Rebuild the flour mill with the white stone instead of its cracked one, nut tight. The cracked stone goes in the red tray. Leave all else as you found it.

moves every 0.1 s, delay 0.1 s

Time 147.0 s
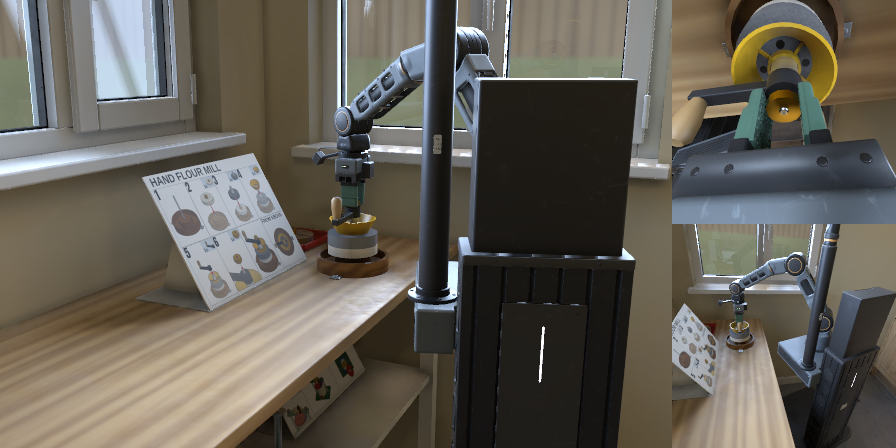C513 R510582671500600500558500581029e559493613

R500500500500558500500
R500500500500558499500
R500500500500558499500
R500500500500557500500
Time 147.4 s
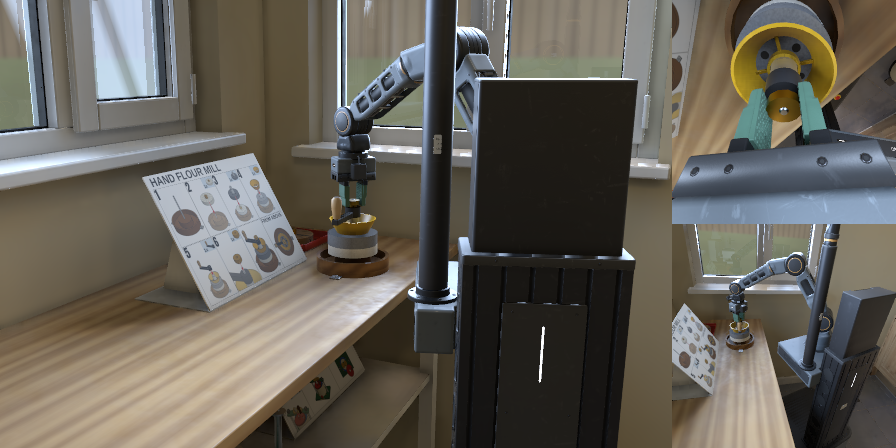C513 R510582671500600500599500511029e559493613

R500500500500555500500
R500500500500543500500
R500500500500529500500
R500500500499522500500
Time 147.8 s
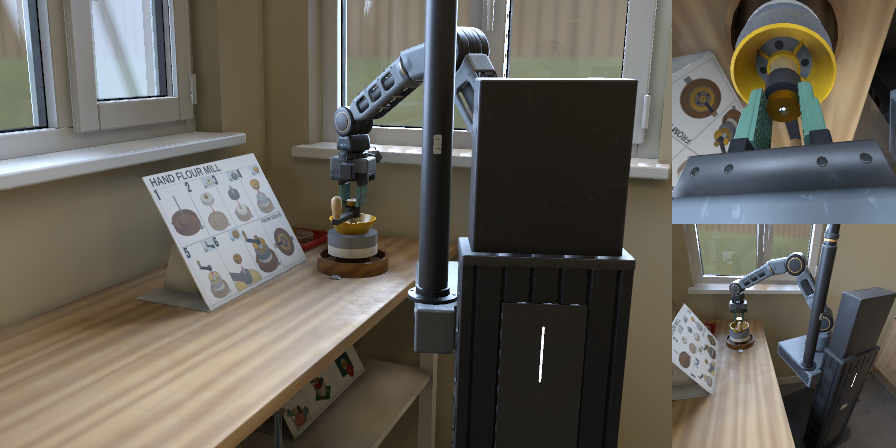C513 R510582671500600500587500451029e559493613

R500500500499521500500
R500500500500520500500
R500500500500520500500
R500500500500521500500
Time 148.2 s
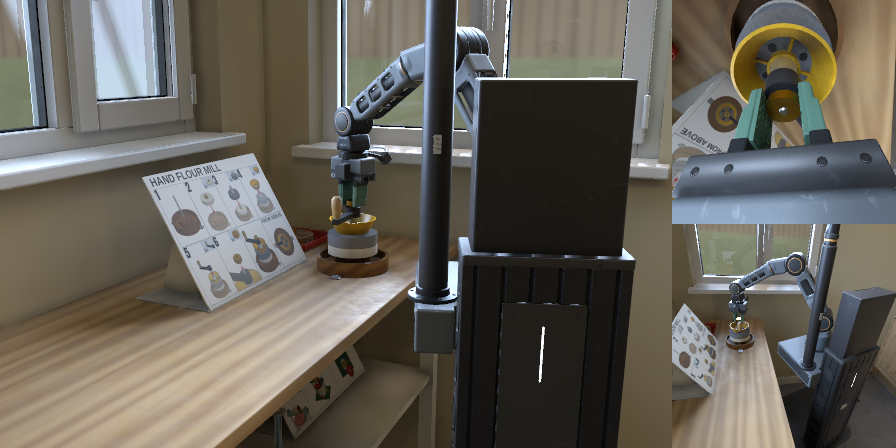C513 R510582671500600500569500427029e559493613

R500500500500521500500
R500500500500521500500
R500500500499521500500
R500500500499521500500
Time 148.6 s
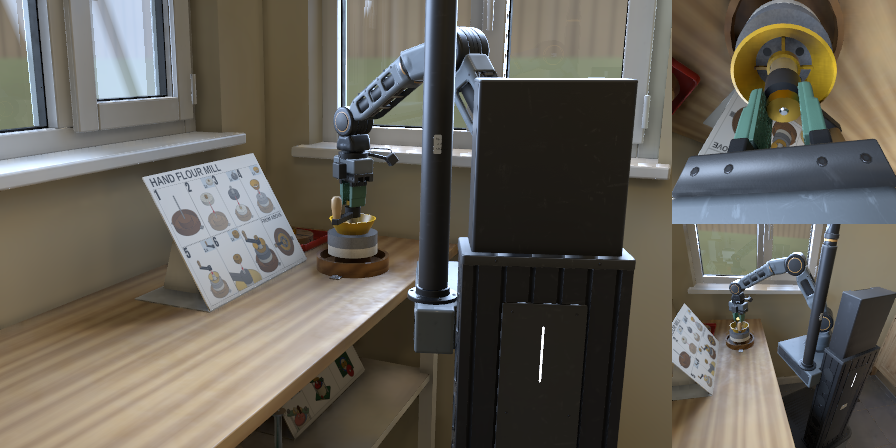C513 R510582671500600500545500411029e559493613

R500500500500520500500
R500500500500516500500
R500500500500512500500
R500500500500500500500
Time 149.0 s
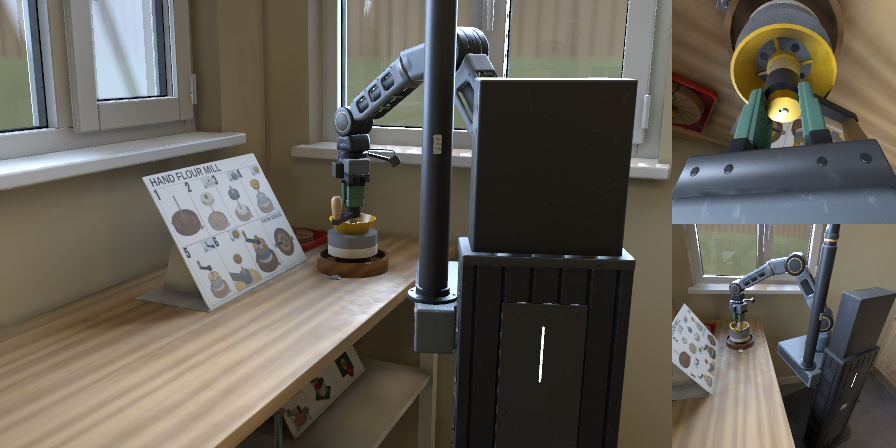C513 R510582671500600500525500403029e559493613

hold
hold
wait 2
R500500500500498500513
hold
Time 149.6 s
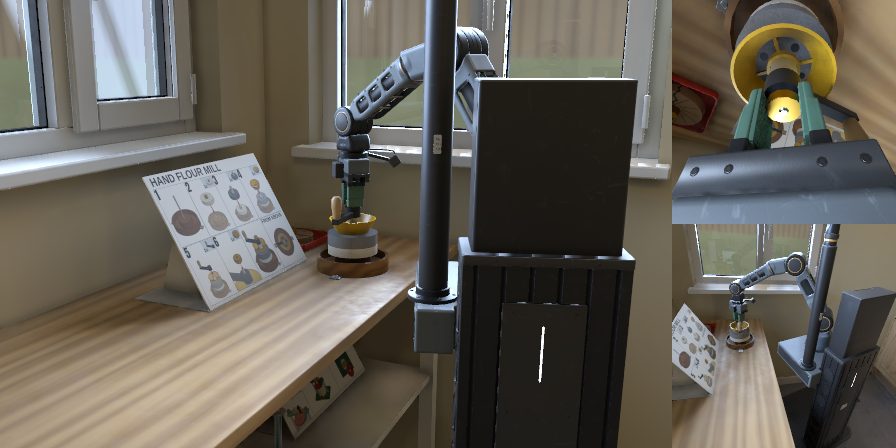C513 R510582671500600500527500404029e559493613

R500498500
R500489500
R500478500500499500531
R501466500
R500458500
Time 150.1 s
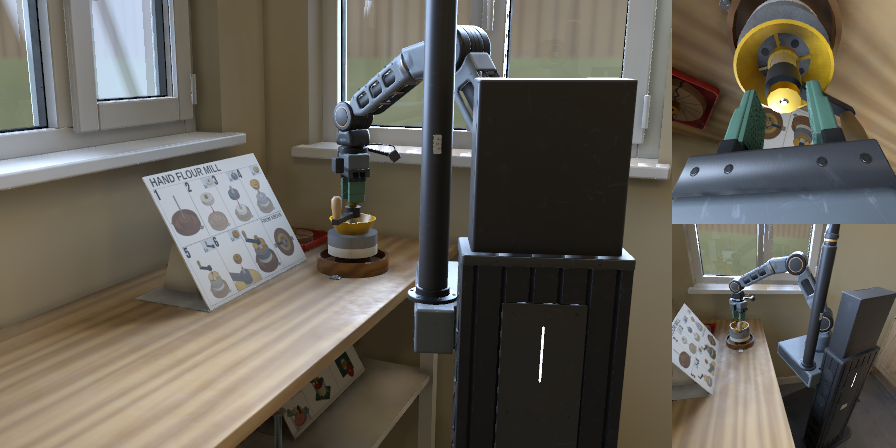C513 R510576671500600500528500404051e561491611

R500453500
R500452500
R500461500
R500473500
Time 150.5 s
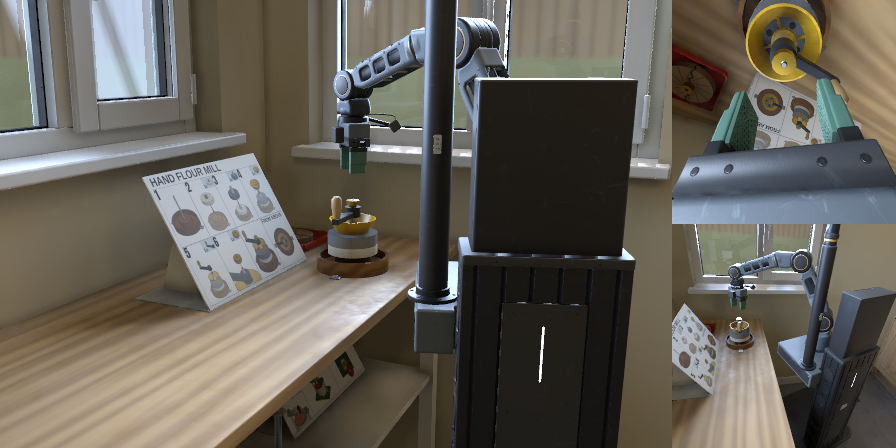C513 R510556671500600500528501404060e564488607

R500487500
hold
hold
hold
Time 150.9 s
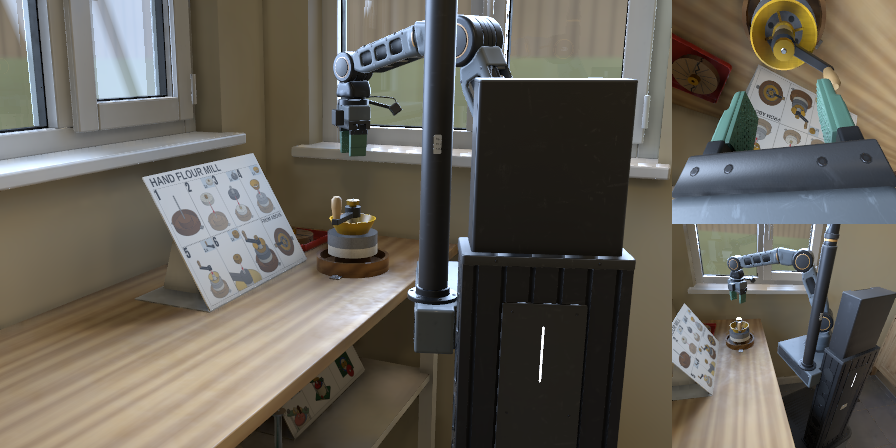C513 R510551671500600500528500404060e564488607

hold
hold
hold
hold
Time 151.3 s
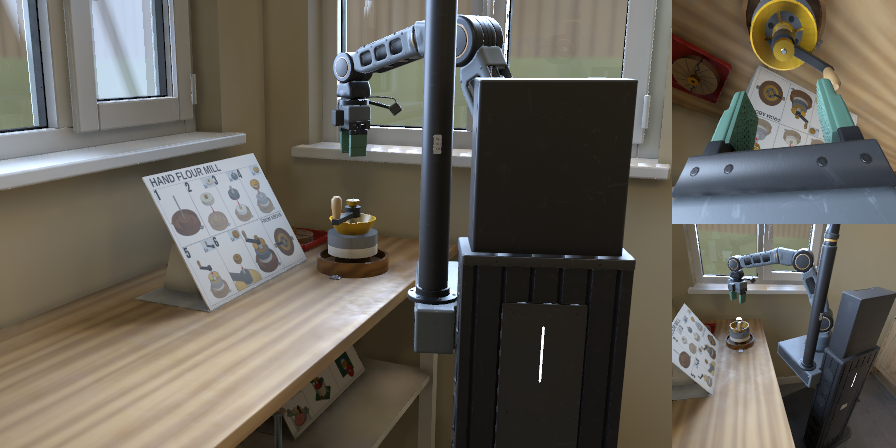C513 R510551671500600500528500404060e564488607

hold
hold
hold
hold
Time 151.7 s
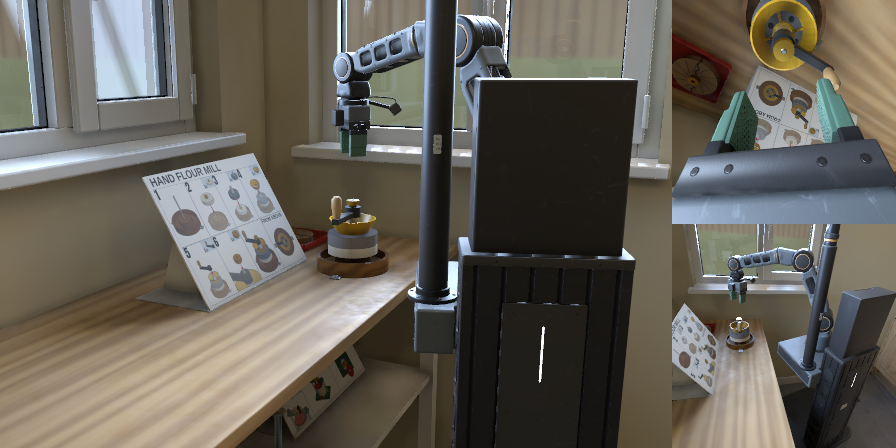C513 R510551671500600500528500404060e564488607

done
